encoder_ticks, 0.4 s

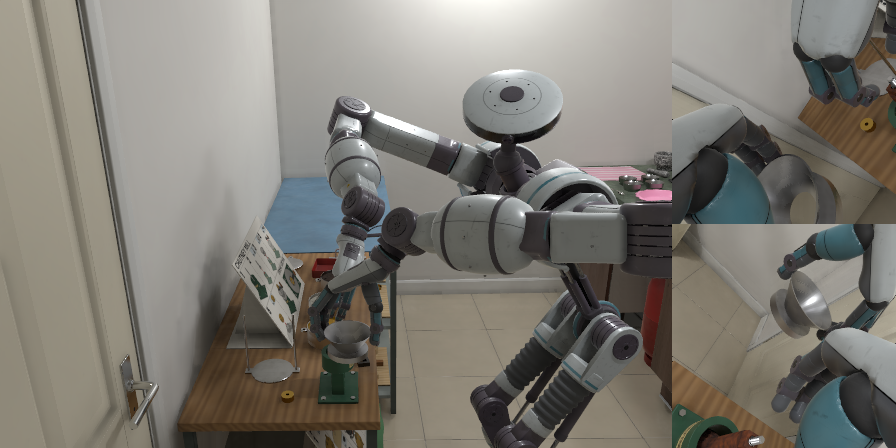R joints 143 20 -111 116 67 -43 32, 628 166 1034, 32 -11 -94, 30 95 -1, 38, tips 21 29 153, 34 87 155, 9 87 154. L joints -2 109 32 130 -112 55 -148, 630 347 1065, 13 29 -95, -91 42 0, 90, tips 22 -3 154, 30 -114 154, 6 -114 154. Torso joints 419. Base. Camera 792 1395 1683, -13 -93 -33, -99 15 -3
3674,2276,783,3372,2815,1557,2418,38,21,29,153,34,87,155,9,87,154,2024,3293,2417,3527,768,2673,368,90,22,-3,154,30,-114,154,6,-114,154,419,0,0,2048

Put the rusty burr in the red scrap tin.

3631,2271,766,3376,2740,1558,2457,38,21,29,153,34,87,155,9,87,154,2025,3293,2417,3527,768,2674,368,75,22,-19,154,29,-104,155,6,-111,154,419,0,0,2048
